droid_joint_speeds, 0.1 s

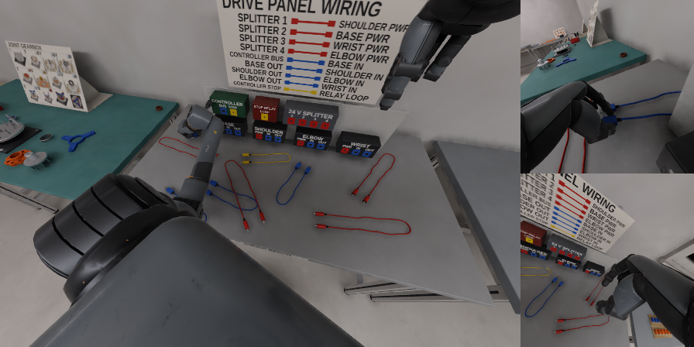R joints 117 55 -66 102 -89 96 -106, 437 26 444, 0 0 -100, 100 0 0, 16, tips 17 24 124, 26 69 125, 6 44 75, -13 40 67. L joints 10 20 29 85 -25 -80 92, 458 663 33, 33 17 -93, 38 -92 -3, 3, tips 17 -33 123, 25 -60 124, 6 -45 63, -13 -42 57. Torso joints 687. Base. Head 35 54. Camera 111 43 583, 49 34 -80, 58 -82 0

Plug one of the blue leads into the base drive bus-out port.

[0.00, 0.00, 0.00, 0.01, 0.00, 0.00, 0.02, 0.83, 0.000, 0.000, 0.000, 0.000, 0.000, 0.000, 0.000, 0.000, 0.000, 0.000, 0.000, 0.000, -0.42, -0.18, 0.11, 0.79, 0.06, -0.26, -0.17, 1.00, 0.000, 0.000, 0.000, 0.000, 0.000, 0.000, 0.000, 0.007, 0.012, -0.001, 0.000, 0.017, 0.003, 0.000, 0.000, 0.00, 0.00, 0.00]
